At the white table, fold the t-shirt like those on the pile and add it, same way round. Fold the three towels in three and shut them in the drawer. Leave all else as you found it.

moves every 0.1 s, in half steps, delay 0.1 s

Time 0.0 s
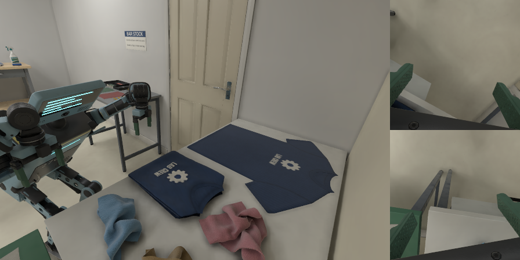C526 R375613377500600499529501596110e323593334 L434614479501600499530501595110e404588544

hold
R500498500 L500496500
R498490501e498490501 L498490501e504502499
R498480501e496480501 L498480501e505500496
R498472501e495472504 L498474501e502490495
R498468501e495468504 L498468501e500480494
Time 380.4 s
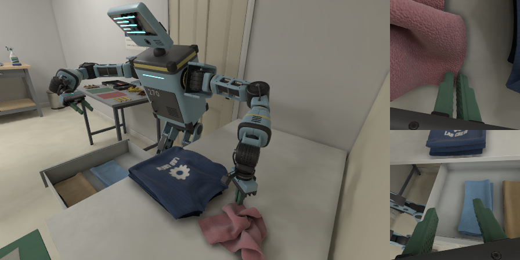C526 R363591478579553468462500407049e322553572 L548639380500600499469501595005e571551446

L502476496
L502472493501502499495
L502472493
L503472492502504496500
L503474492502506496500
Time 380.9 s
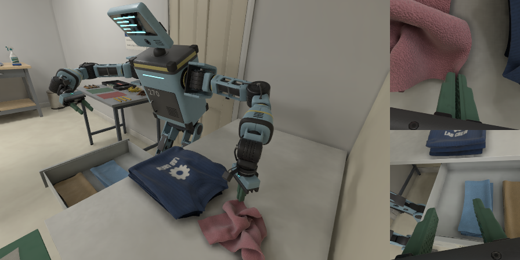C526 R363591478579553468462500407049e322553572 L549633378500600501469499595003e571551447

L500480492500504497500
L500486494500502497500
L503492497500502497500
L501498499
hold
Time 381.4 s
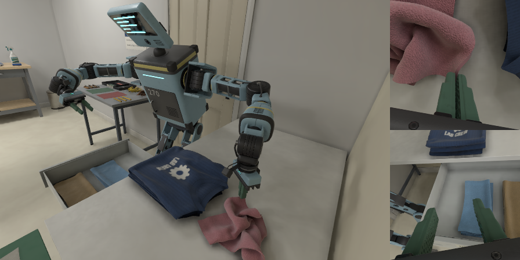C526 R363591478579553468462500407049e322553572 L549628376504600501473500596003e570550446

hold
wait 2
L502478496497504500500
L502452490496506498500
L499428484492508497500
L499412479490510495500
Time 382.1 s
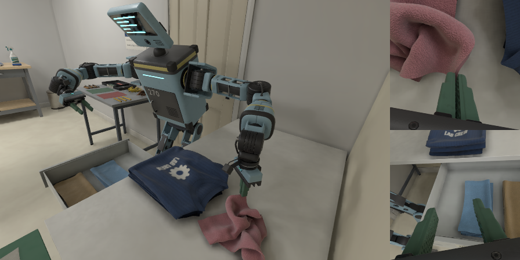C526 R363591478579553468462500407049e322553572 L550623376504600499475502597003e571550447

L499400476489514494500
L498394472487514493500
L495392469486514494500
L491390467485514492500
L490390466485514492500
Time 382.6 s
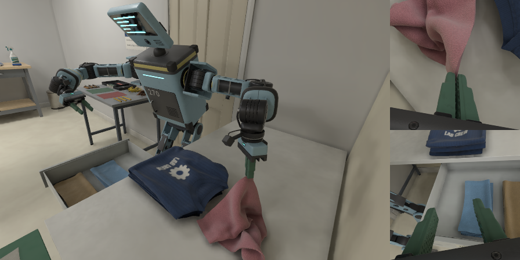C526 R363591478579553468462500407049e322553572 L549596369508599487487514598003e572548448

L487392463485514492500
L484394460485514490500
L481394460485514490500
L479394457482514490500e465460475
L476396457482514490500e464452476
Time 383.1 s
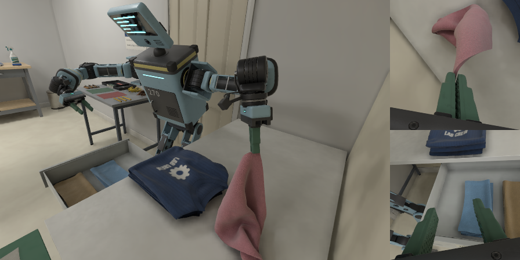C526 R363591478579553468462500407049e322553572 L546566359513595472501528596003e566541442

L470398454481514488500e458454473
L460402452481512488500
L450408450479512487500
L441412452479512487500
L428424453482512490500
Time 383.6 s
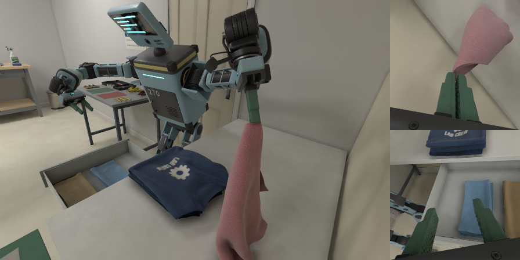C526 R363591478579553468462500407049e322553572 L536539347518587454516543589002e553529434

L416440452485514492500
L405458455487516495500
L396468460489514497500
L392476467490514498500
L389480476492514497500
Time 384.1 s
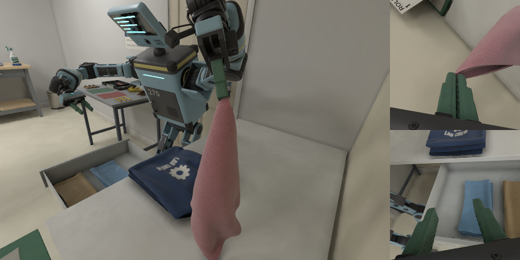C526 R363591478579553468462500407049e322553572 L513524335517579441530553579002e533519428

L389484487493512498500
L388488501496512498500
L391494518499512499500
L392496534501512499500e460488505
L394500545503514500500e467484503
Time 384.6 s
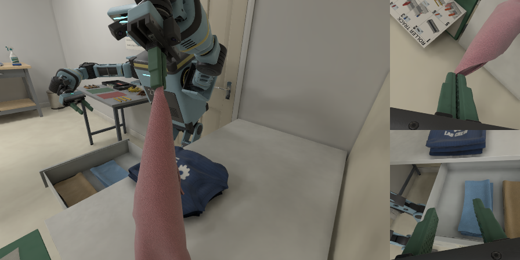C526 R363591478579553468462500407049e322553572 L482521333511576436540556573002e515515425

L397498551504514502500e473492506
L399498557504514504500e472490502
L401500558506512503500e466492505
L403500561506512503500
L403502564506510503500
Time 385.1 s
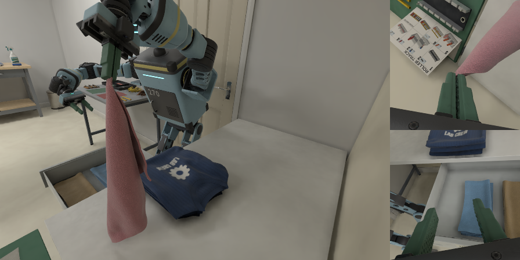C526 R363591478579553468462500407049e322553572 L455520347502578438548554569002e506512427

L406500567506510503500
L409502570507510502500
L413502574506508500500
L417504581507506499500
L423506584507506499500
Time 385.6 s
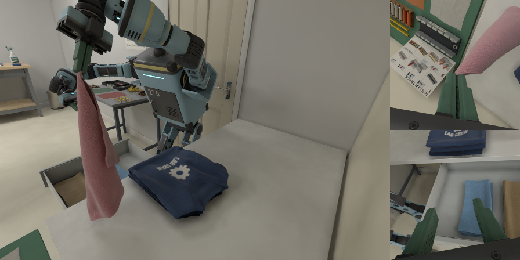C526 R363591478579553468462500407049e322553572 L430521366495581442553551568002e494510429

L425506587510506499500
L431508590510506499500
L434508593510508496500
L439512596510508496500
L445516599511508497500
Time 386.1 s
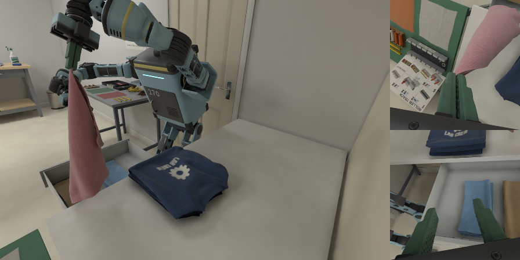C526 R363591478579553468462500407049e322553572 L410523390494586449558545568002e482508434

L453522596511508495500e468488522
L462522588511506495500e474482525
L472518573510504496500
L483516555507504496500
L492510529
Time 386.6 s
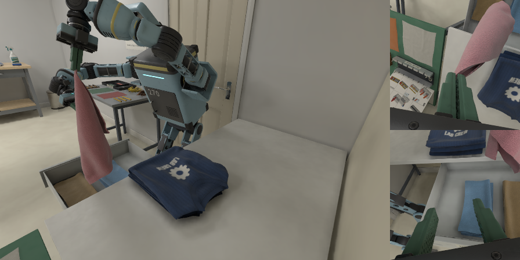C526 R363591478579553468462500407049e322553572 L398528414494590458563536569002e474505439

hold
L500500500501500501500
hold
hold
hold
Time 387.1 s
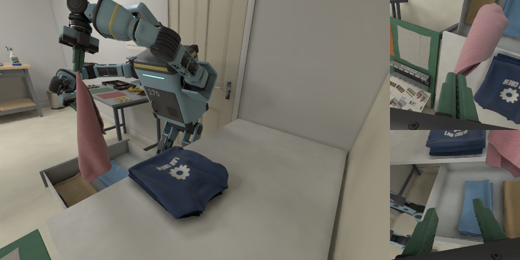C526 R363591478579553468462500407049e322553572 L397529418494591459564534568002e473506439

hold
hold
hold
hold
hold
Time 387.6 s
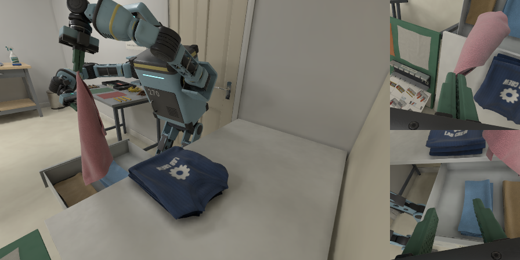C526 R363591478579553468462500407049e322553572 L397529418494591459564534568002e473506439

hold
hold
hold
hold
hold
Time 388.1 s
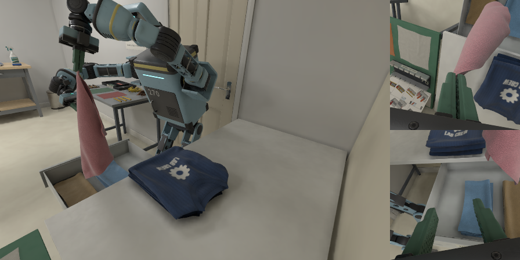C526 R363591478579553468462500407049e322553572 L397529418494591459564534568002e473506439

hold
hold
hold
hold
hold
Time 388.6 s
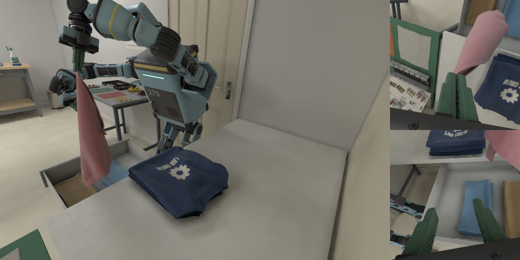C526 R363591478579553468462500407049e322553572 L397529418494591459564534568002e473506439

hold
hold
hold
hold
hold
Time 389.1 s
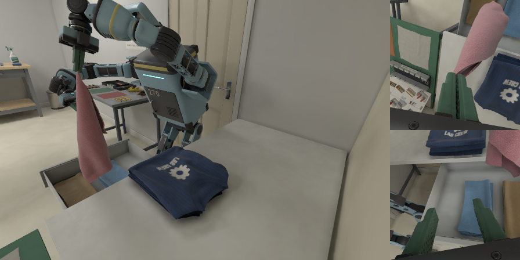C526 R363591478579553468462500407049e322553572 L397529418494591459564534568002e473506439

hold
hold
hold
hold
hold
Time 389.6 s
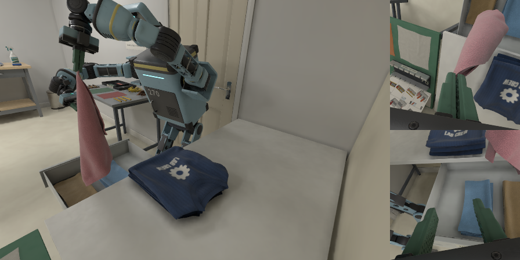C526 R363591478579553468462500407049e322553572 L397529418494591459564534568002e473506439

hold
hold
hold
hold
hold
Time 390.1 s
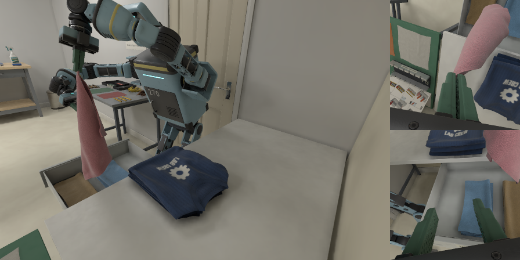C526 R363591478579553468462500407049e322553572 L397529418494591459564534568002e473506439

hold
hold
hold
hold
hold
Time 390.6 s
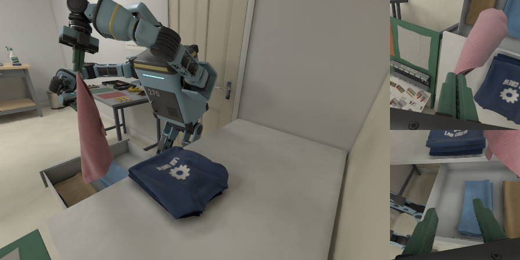C526 R363591478579553468462500407049e322553572 L397529418494591459564534568002e473506439

hold
hold
hold
hold
hold
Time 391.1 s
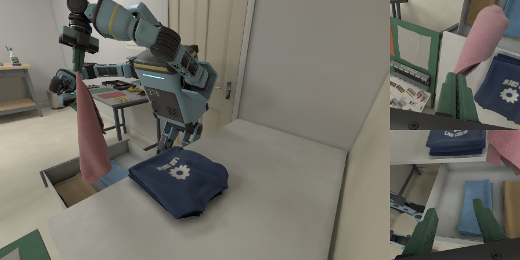C526 R363591478579553468462500407049e322553572 L397529418494591459564534568002e473506439

hold
hold
hold
hold
hold
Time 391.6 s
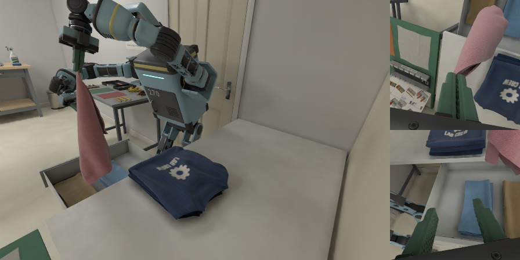C526 R363591478579553468462500407049e322553572 L397529418494591459564534568002e473506439

hold
hold
hold
hold
hold
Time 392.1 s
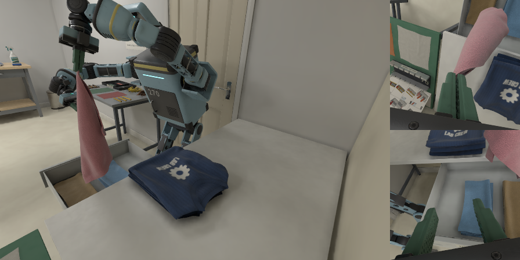C526 R363591478579553468462500407049e322553572 L397529418494591459564534568002e473506439

hold
hold
hold
hold
hold
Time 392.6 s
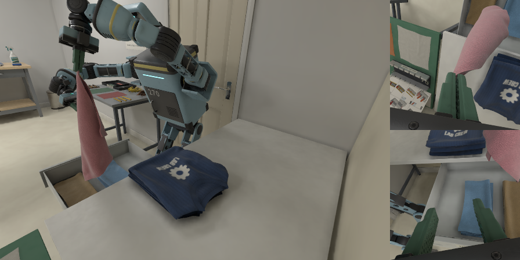C526 R363591478579553468462500407049e322553572 L397529418494591459564534568002e473506439

hold
hold
hold
hold
hold
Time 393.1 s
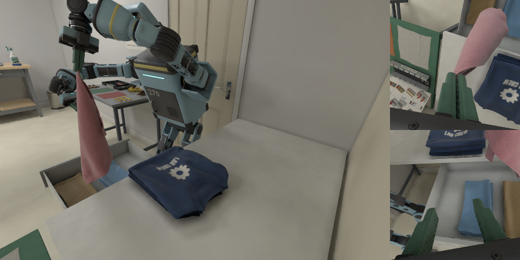C526 R363591478579553468462500407049e322553572 L397529418494591459564534568002e473506439

hold
hold
hold
hold
hold
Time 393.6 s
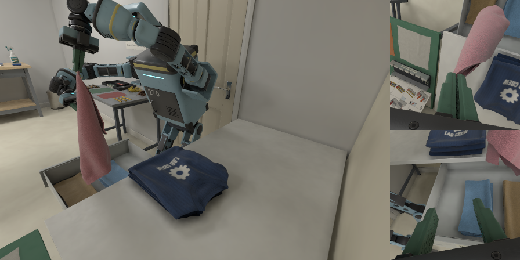C526 R363591478579553468462500407049e322553572 L397529418494591459564534568002e473506439

hold
hold
hold
hold
hold
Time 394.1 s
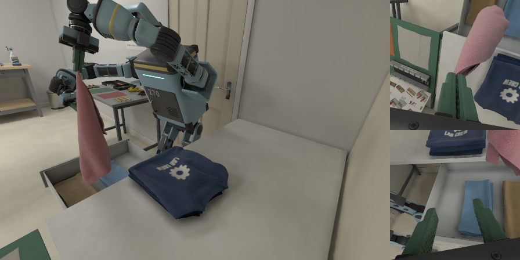C526 R363591478579553468462500407049e322553572 L397529418494591459564534568002e473506439

hold
hold
hold
hold
hold
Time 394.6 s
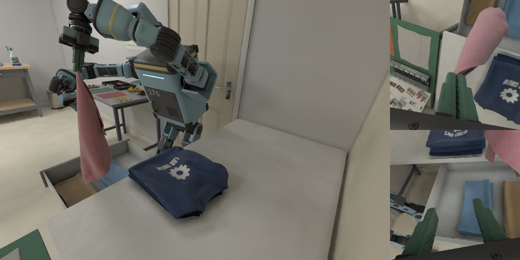C526 R363591478579553468462500407049e322553572 L397529418494591459564534568002e473506439

hold
hold
hold
hold
hold
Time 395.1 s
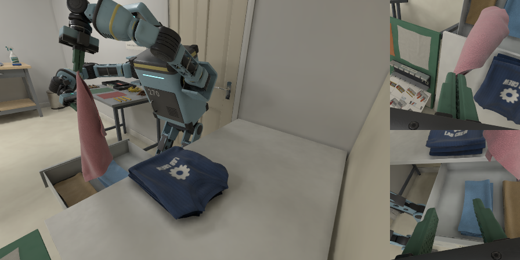C526 R363591478579553468462500407049e322553572 L397529418494591459564534568002e473506439

hold
hold
hold
hold
hold
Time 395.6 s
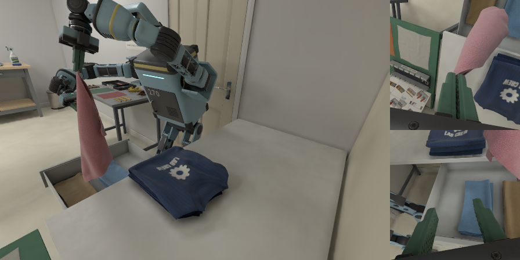C526 R363591478579553468462500407049e322553572 L397529418494591459564534568002e473506439

hold
hold
hold
hold
hold
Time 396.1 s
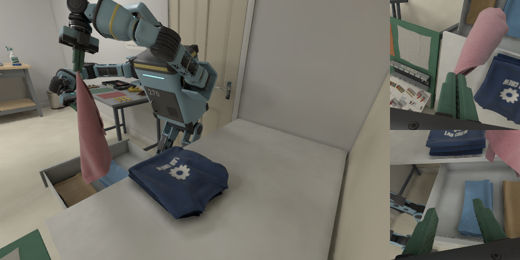C526 R363591478579553468462500407049e322553572 L397529418494591459564534568002e473506439

hold
hold
hold
hold
hold
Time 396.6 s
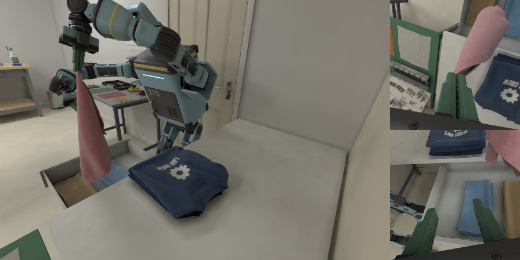C526 R363591478579553468462500407049e322553572 L397529418494591459564534568002e473506439

hold
hold
hold
hold
hold
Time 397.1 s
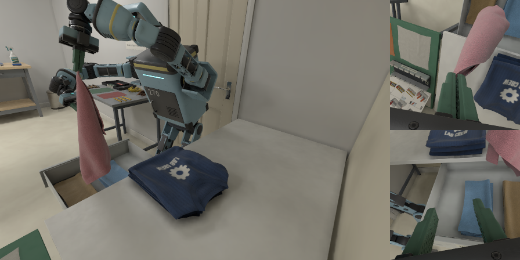C526 R363591478579553468462500407049e322553572 L397529418494591459564534568002e473506439

hold
hold
hold
hold
hold
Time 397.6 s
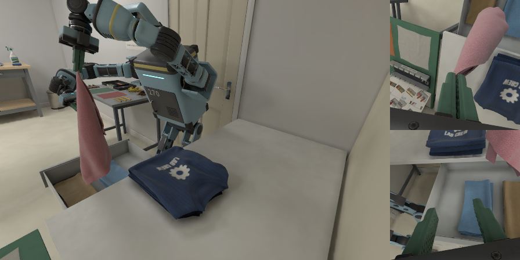C526 R363591478579553468462500407049e322553572 L397529418494591459564534568002e473506439

hold
hold
hold
hold
hold
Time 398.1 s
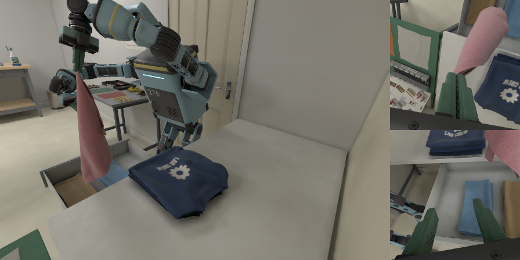C526 R363591478579553468462500407049e322553572 L397529418494591459564534568002e473506439

hold
hold
hold
hold
hold
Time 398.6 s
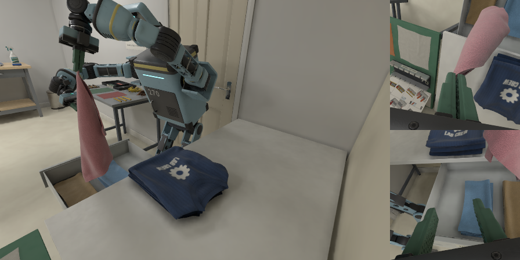C526 R363591478579553468462500407049e322553572 L397529418494591459564534568002e473506439

hold
hold
hold
hold
hold
hold
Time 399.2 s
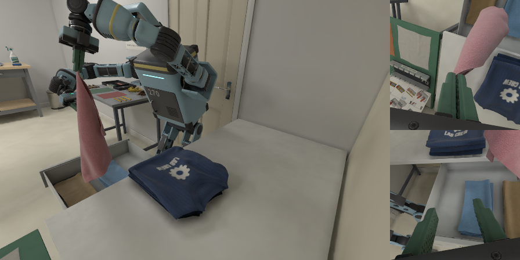C526 R363591478579553468462500407049e322553572 L397529418494591459564534568002e473506439

hold
hold
hold
hold
hold
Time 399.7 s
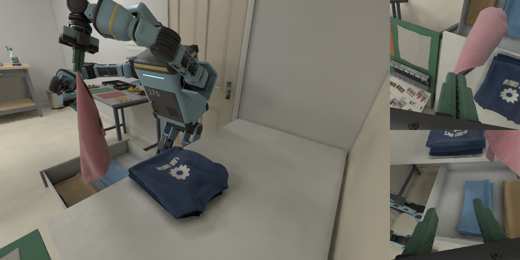C526 R363591478579553468462500407049e322553572 L397529418494591459564534568002e473506439

hold
hold
hold
hold
hold
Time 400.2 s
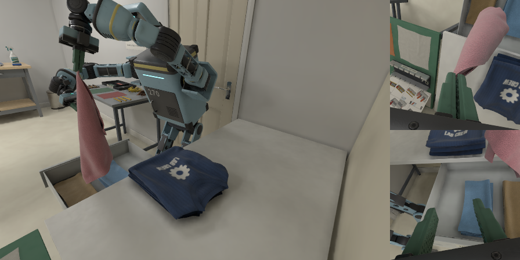C526 R363591478579553468462500407049e322553572 L397529418494591459564534568002e473506439

hold
hold
hold
hold
hold
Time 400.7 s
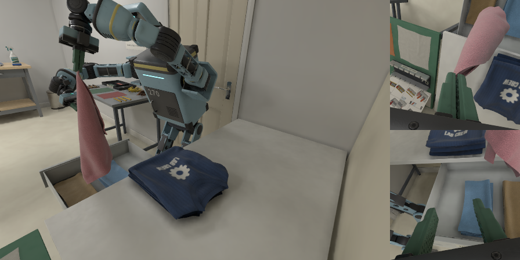C526 R363591478579553468462500407049e322553572 L397529418494591459564534568002e473506439

hold
R500498497500502500500 L500500500500494503500
R502498496 L501500501501486504500
R502496493499504499500 L501500501503480509500
R503496492499504499497 L501500501503476511500e506492503
